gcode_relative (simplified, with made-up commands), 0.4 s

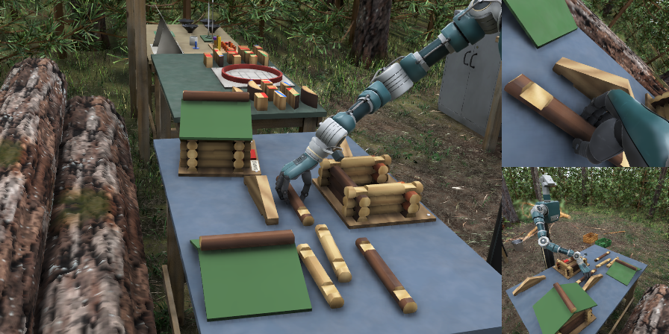R 656 -243 19, 0 0 -100, 97 -24 0, 29, tips 16 24 124, 21 68 125, 4 68 125, -13 68 122, -28 66 109. Base. Camera 1525 1010 789, -45 -79 -41, -88 48 4

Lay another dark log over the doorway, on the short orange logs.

G91 G1 X-3.1 Y0.9 Z24.2 A0.0 B0.0 C0.0 S13.3
M100 (thumb) -0.3 1.8 -0.9
M100 (index) 0.1 -4.1 -0.6
M100 (middle) 1.0 -4.0 -0.7
M100 (ring) 0.0 1.2 -0.2
M100 (little) 0.0 -2.1 0.0
